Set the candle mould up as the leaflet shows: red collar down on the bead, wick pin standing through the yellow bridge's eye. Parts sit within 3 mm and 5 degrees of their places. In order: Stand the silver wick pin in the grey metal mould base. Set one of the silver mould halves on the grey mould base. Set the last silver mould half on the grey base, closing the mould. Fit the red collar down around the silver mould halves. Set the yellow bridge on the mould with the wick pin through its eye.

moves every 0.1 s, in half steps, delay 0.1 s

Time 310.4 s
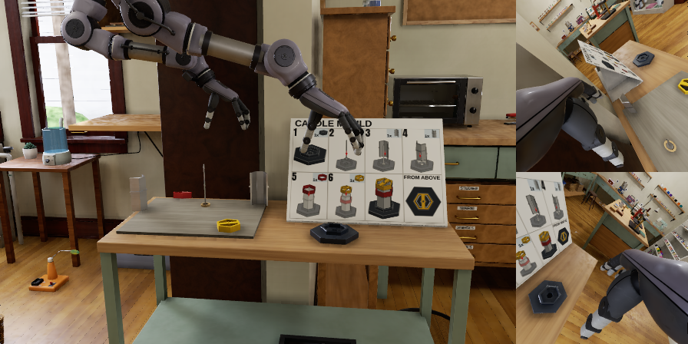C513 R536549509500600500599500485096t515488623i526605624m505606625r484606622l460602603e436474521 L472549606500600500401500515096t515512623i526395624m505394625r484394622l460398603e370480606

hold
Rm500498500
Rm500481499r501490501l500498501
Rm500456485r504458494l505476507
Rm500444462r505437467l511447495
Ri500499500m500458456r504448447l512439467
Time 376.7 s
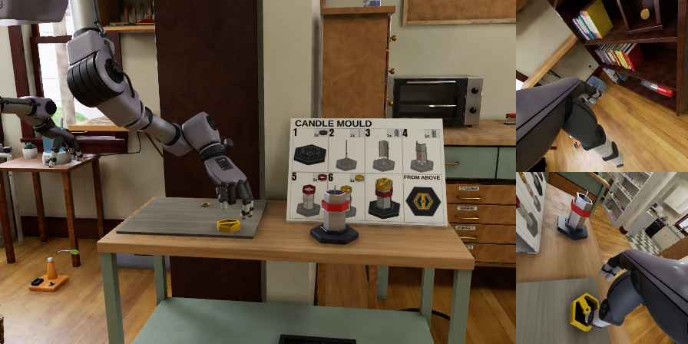C513 R479593538501600501567500426070t515504624i524589626m505589626r489540566l473538559e411510500 L328585657500600500452500412096t515512623i526395624m505394625r484394622l460398603e293516562

R492504509
hold
hold
hold
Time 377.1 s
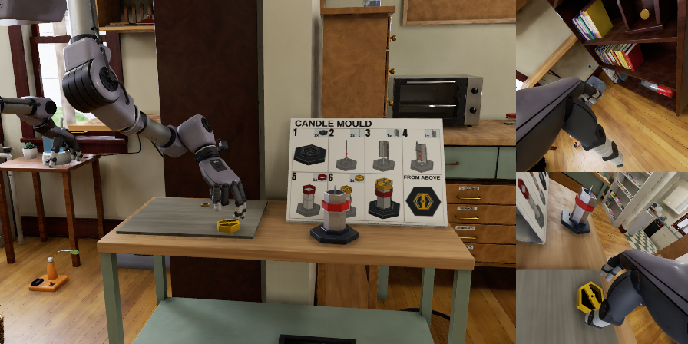C513 R476594541500600500567500426070t515504624i524589626m505589626r489540566l473538559e408513504 L328585657500600500452500412096t515512623i526395624m505394625r484394622l460398603e293516562

hold
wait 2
R500512500t500499500i500501500m500501500
R498524499
R497530501498502499500
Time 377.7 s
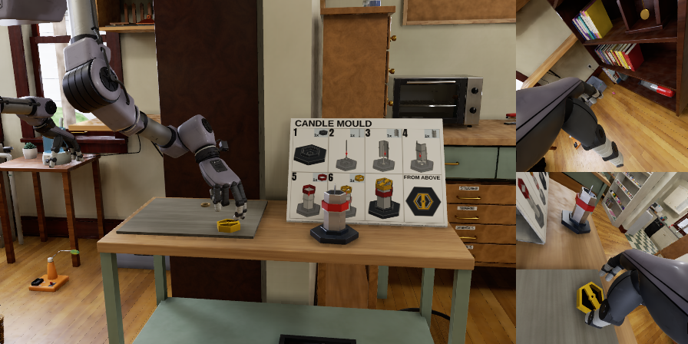C513 R476595540500600500567500426070t515504624i524589626m505589626r489540566l473538559e408513504 L328585657500600500452500412096t515512623i526395624m505394625r484394622l460398603e293516562

R500530500
R500526500
R500520500
R498512499
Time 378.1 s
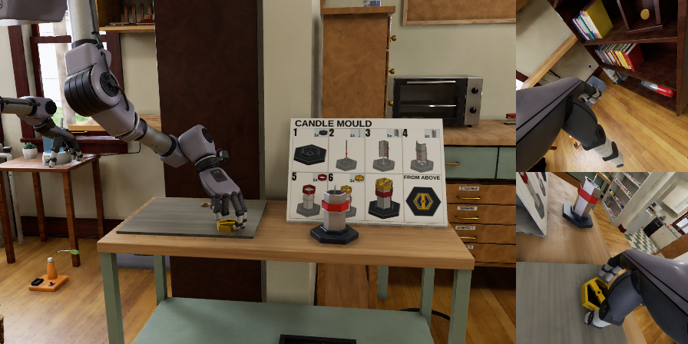C513 R476602541500600499566500425072t515503624i524590626m505590626r489540566l473538559e407515508 L328585657500600500452500412096t515512623i526395624m505394625r484394622l460398603e293516562

hold
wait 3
Rt500504500i500499500m500497500
Rt500505500i500497500m500495500
Rt500505500
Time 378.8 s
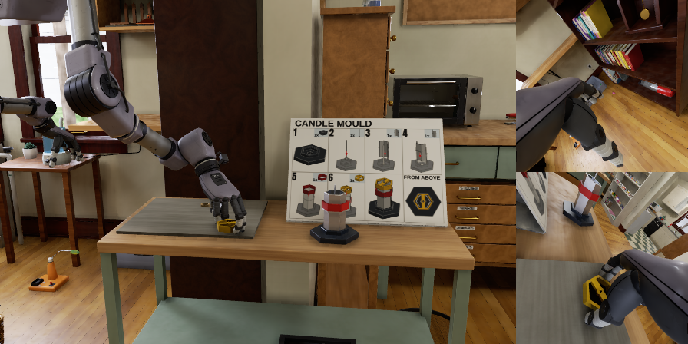C513 R475603540500600499566499425071t515504624i524590626m505590626r489540566l473538559e407516509 L328585657500600500452500412096t515512623i526395624m505394625r484394622l460398603e293516562

Rt500505500i500497500m500495500
Rt500505500i500497500m500495500
Rm500495500
Rt500504500i500497500m500495500
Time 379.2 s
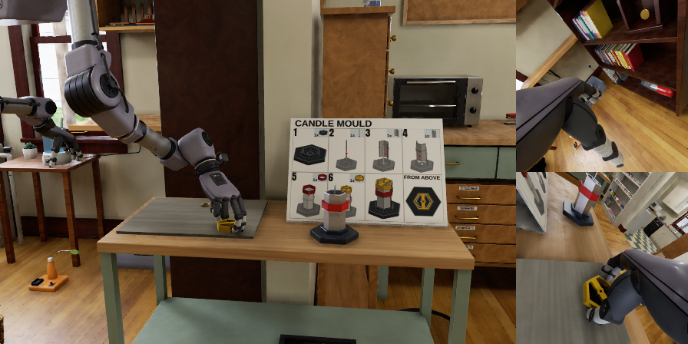C513 R475603540500600499566499425060t515510624i524586626m505583626r489540566l473538559e407516509 L328585657500600500452500412096t515512623i526395624m505394625r484394622l460398603e293516562

Rt500504500i500497500m500495500
Rt500499500i500497500m500500499
Ri500496500
R500496500i500496500
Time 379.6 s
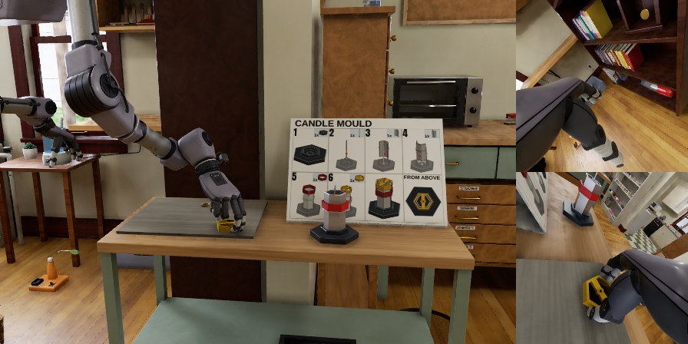C513 R475603540500600499566499425055t515512624i524583626m505580626r489540566l473538559e407516509 L328585657500600500452500412096t515512623i526395624m505394625r484394622l460398603e293516562

R500488500i500495499
R500484500i500495499
R500482500t500503500i500499500
R500480500t501509500i500499500m500498500r500500499l500500499
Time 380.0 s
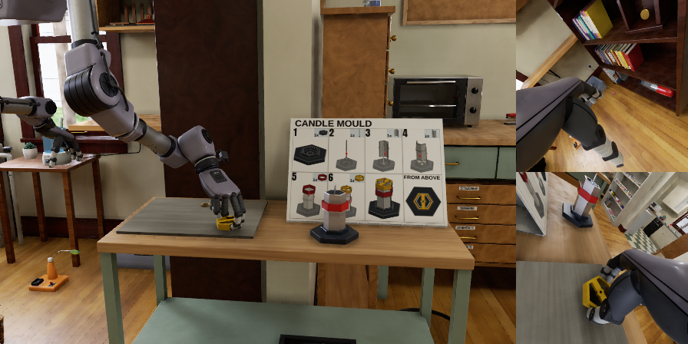C513 R475601540500600500566499425055t515510624i523578625m505581625r489540566l473538559e407515508 L328585657500600500452500412096t515512623i526395624m505394625r484394622l460398603e293516562

R501482498t501514499i500497500m500495500r500500497l500500497
R501486498i500494499
Ri499492499m500494499r500500497
Rt500511499i499491499r500500497l500500498
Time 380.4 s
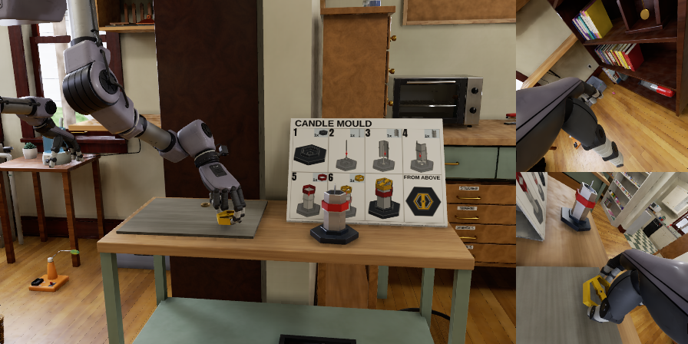C513 R476597540500600500566499425052t515513624i523580625m505580625r489540564l473538557e408514505 L328585657500600500452500412096t515512623i526395624m505394625r484394622l460398603e293516562

Rm500494499l500500498
Ri499492499r500500497l500500498
Rt501512499r500501497l500501498
hold
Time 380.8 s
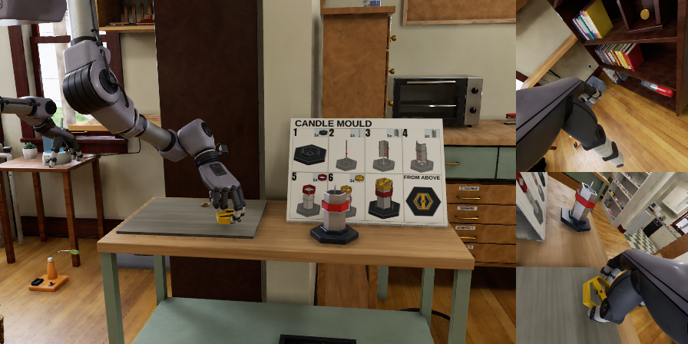C513 R476597540500600499566499425051t514513624i523579625m505579625r489540560l473538555e408514505 L328585657500600500452500412096t515512623i526395624m505394625r484394622l460398603e293516562

Rr500501497l500501498
hold
R508492498
R524480497t502512499r500501499l500501498
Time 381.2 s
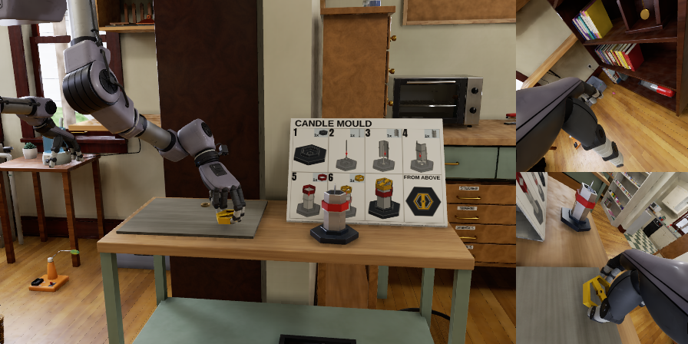C513 R476597540500600499566499425051t514513624i523579625m505579625r488541557l473539553e408514505 L328585657500600500452500412096t515512623i526395624m505394625r484394622l460398603e293516562

R543468493499498502500
R561456487498496503500
R578446484498496503500
R590440483498496503500
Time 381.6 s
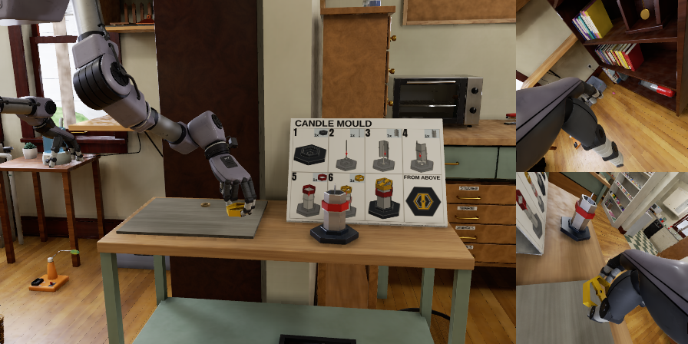C513 R484590539499600499567500426051t515512624i523579625m505579625r488542556l472540551e416510502 L328585657500600500452500412096t515512623i526395624m505394625r484394622l460398603e293516562

R601438480498496503500
R606440481496496502500
R611444480495496504500
R609450480497496505500
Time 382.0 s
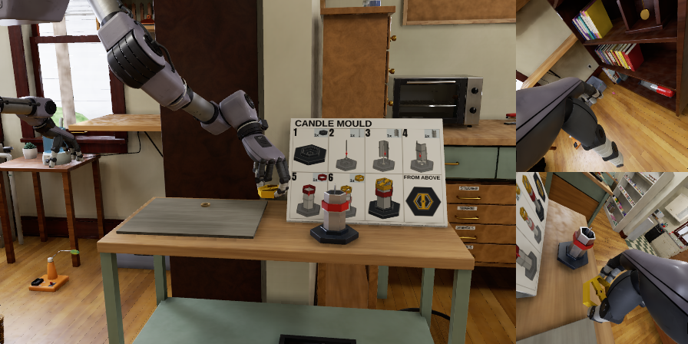C513 R506577535497600497570500428051t515512624i523579625m505579625r488542556l472540551e436498499 L328585657500600500452500412096t515512623i526395624m505394625r484394622l460398603e293516562

R610456479498494503500
R607464479496494502500
R596476482496496502500
R578490487
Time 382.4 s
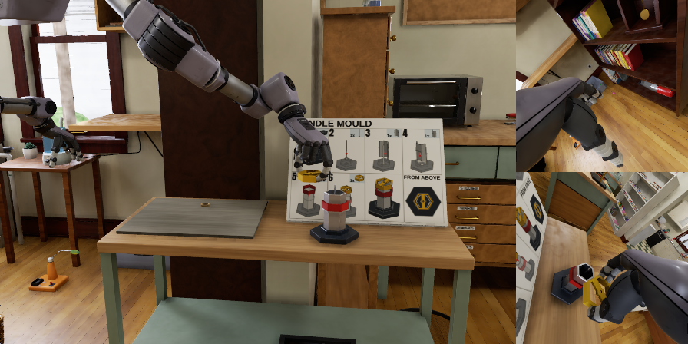C513 R530568530493600494572501431051t515512624i523579625m505579625r488542556l472540551e450491507 L328585656500600500452500412096t515512623i526395624m505394625r484394622l460398603e293516562

R553508489498498499500
R522526495498498499500
R503530499
hold
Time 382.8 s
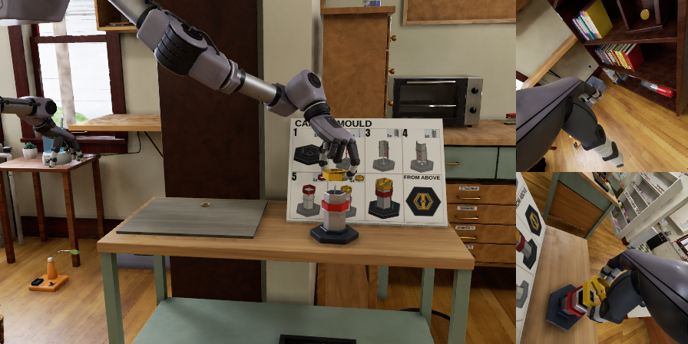C513 R543568528492599494573501432051t515512624i523579625m505579625r488542556l472540551e454495519 L328585657500600500452500412096t515512623i526395624m505394625r484394622l460398603e293516562

Rt500512499i500493500r500501500
hold
hold
hold
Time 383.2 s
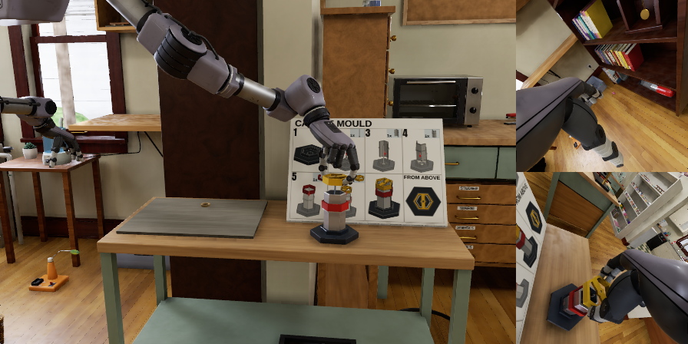C513 R543570528493599493573501432051t515512624i523579626m505579625r488543556l472540551e453496521 L328585657500600500452500412096t515512623i526395624m505394625r484394622l460398603e293516562

hold
hold
R499508502
R497514501501498498500
R497516501
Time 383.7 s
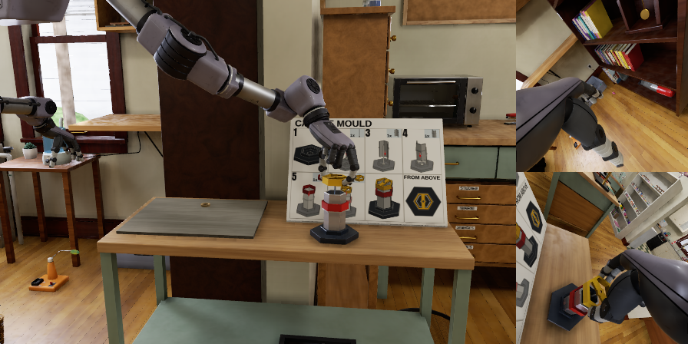C513 R542571528493599493573501432051t514512624i523579626m505579625r488543556l472540551e453497521 L328585657500600500452500412096t515512623i526395624m505394625r484394622l460398603e293516562

R500514500
R502514501
R500516500
R500516500
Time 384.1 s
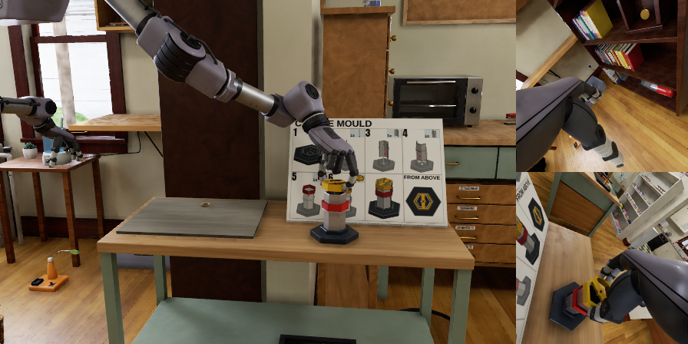C513 R542574528493600494574501433051t514512624i523579626m505579625r488543556l472540551e452498523 L328585657500600500452500412096t515512623i526395624m505394625r484394622l460398603e293516562

R502514501
R500516500
R500514500
R500510500
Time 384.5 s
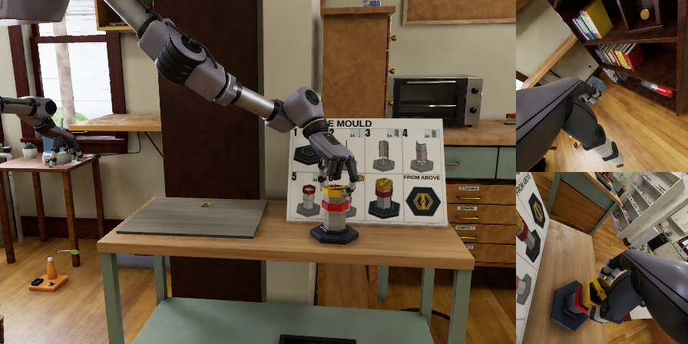C513 R542578528493600494574500433051t514512624i523579626m505579625r488543556l472540551e452500527 L328585657500600500452500412096t515512623i526395624m505394625r484394622l460398603e293516562

hold
hold
hold
hold
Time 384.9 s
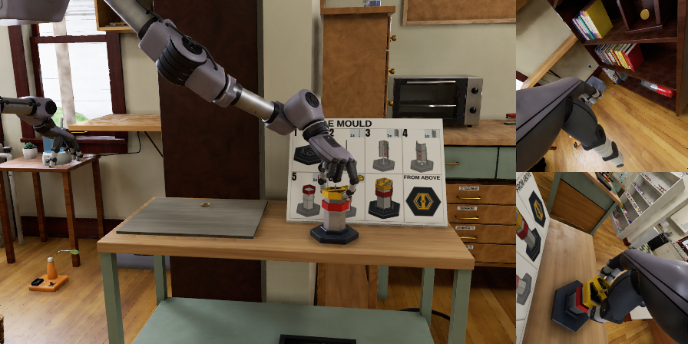C513 R543579528494600493574500433051t514512624i523579626m505579625r488543556l472540551e452500529 L328585657500600500452500412096t515512623i526395624m505394625r484394622l460398603e293516562

Rt501506500i500497500m500497500
Rt501500500i500499500m500499500
Rt500499500i500501500m500501500
hold
Rt500499500i500501500m500502500
Ri500502500
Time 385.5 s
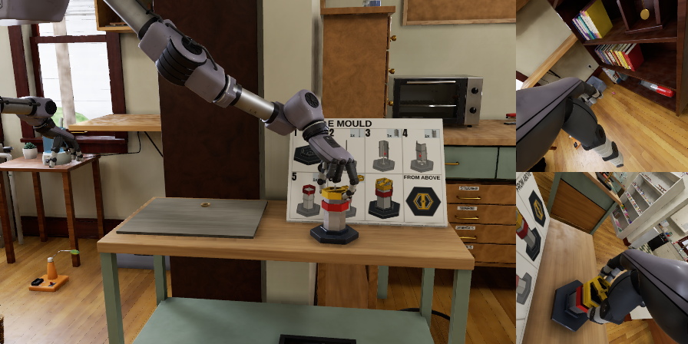C513 R542579528494600493574500433055t514510624i523580626m505580625r488543556l472540551e452500529 L328585657500600500452500412096t515512623i526395624m505394625r484394622l460398603e293516562

Rt500495500i501506500m500505500
Rt500493500i501509500m500508500r500498504l500499504
Rt501495500r500499505l500499505
Rr500499505l500499506
Rr500499505l500499505
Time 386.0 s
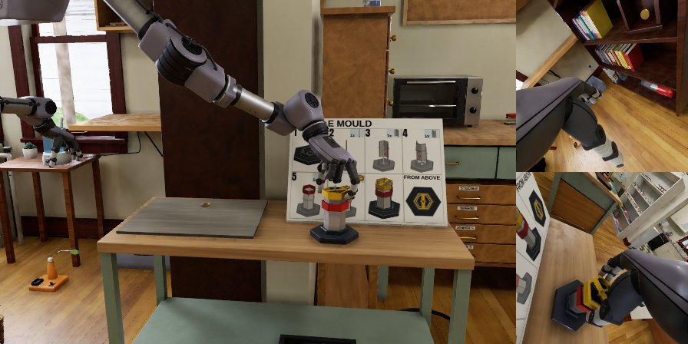C513 R542579528494600494574500433068t514505625i524588626m505588625r488542559l473539554e452500529 L328585657500600500452500412096t515512623i526395624m505394625r484394622l460398603e293516562

Rr500499505
R500492500r500499504l500499502
R500482500
R501470498r500499501l500500501
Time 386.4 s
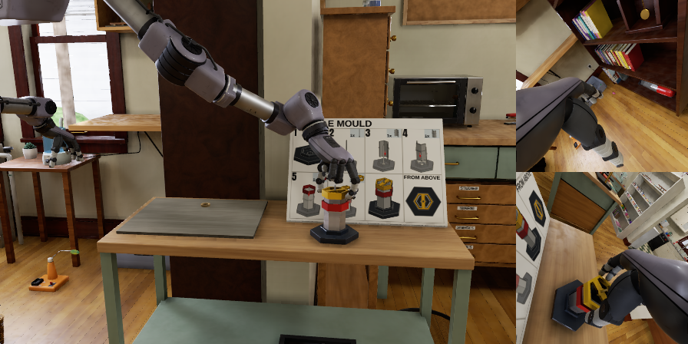C513 R542578528494600493574500433070t515504624i524589626m505589625r489541565l473538559e452500528 L328585657500600500452500412096t515512623i526395624m505394625r484394622l460398603e293516562

R501460498
R499450490
R497436479
R495430471
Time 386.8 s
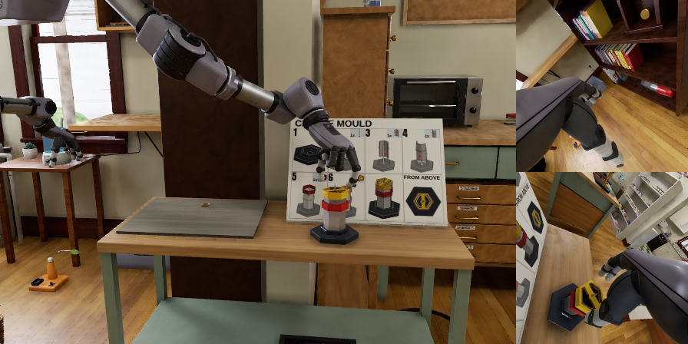C513 R542570527494600493574500433070t515504624i524589626m505589625r489540566l473538559e453496519 L328585657500600500452500412096t515512623i526395624m505394625r484394622l460398603e293516562

R496430466
R495444471
R495456478
R498474489
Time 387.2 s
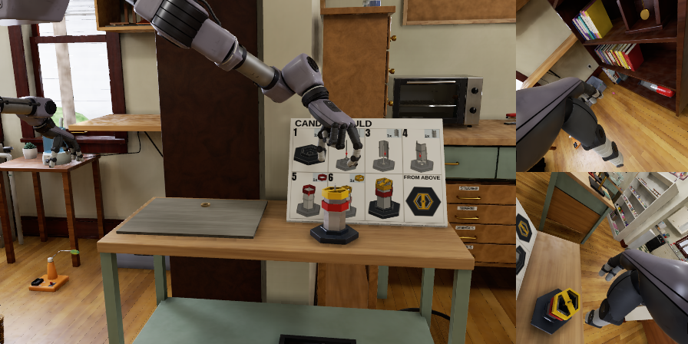C513 R541556521494600493574500433070t515504625i524589626m505589625r489540566l473538559e458477502 L328585657500600500452500413096t515512623i526395624m505394625r484394622l460398603e293516562

R501490496
R498498499
hold
hold
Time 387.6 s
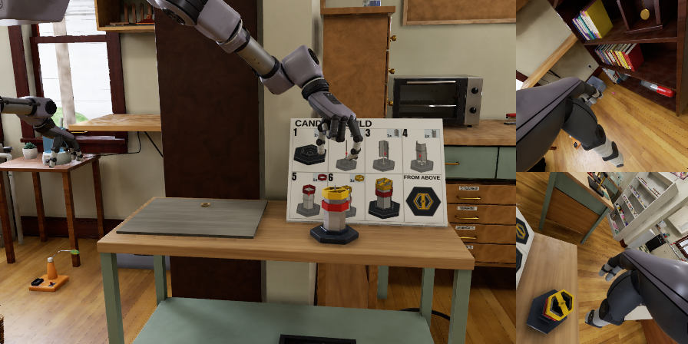C513 R541553519494600494574500433070t515504625i524589626m505589625r489540566l473538559e461469500 L328585657500600500452500412096t515512623i526395624m505394625r484394622l460398603e293516562

hold
hold
hold
hold
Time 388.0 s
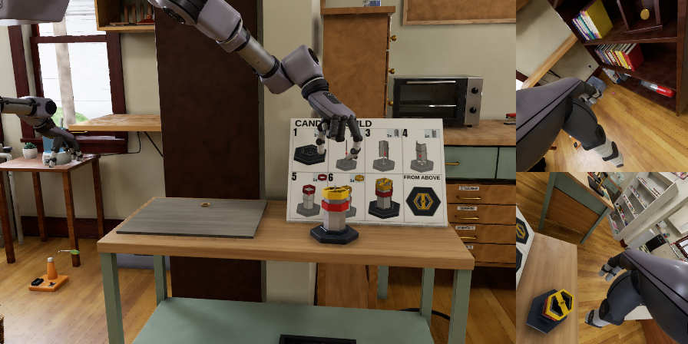C513 R541552519494600494574500433070t515504625i524589626m505589625r489540566l473538559e461468500 L328585657500600500452500412096t515512623i526395624m505394625r484394622l460398603e293516562

hold
hold
hold
hold
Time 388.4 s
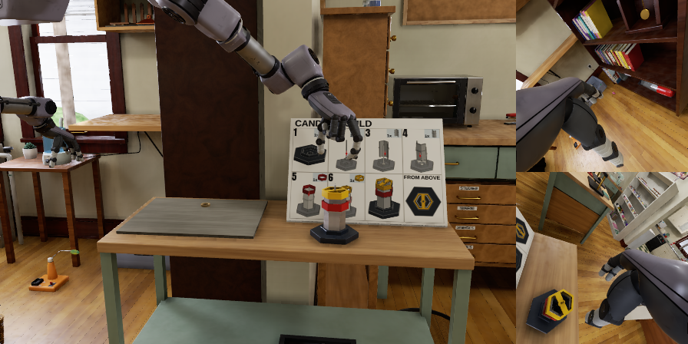C513 R541552519494600494574500433070t515504625i524589626m505589625r489540566l473538559e461469500 L328585657500600500452500412096t515512623i526395624m505394625r484394622l460398603e293516562

done
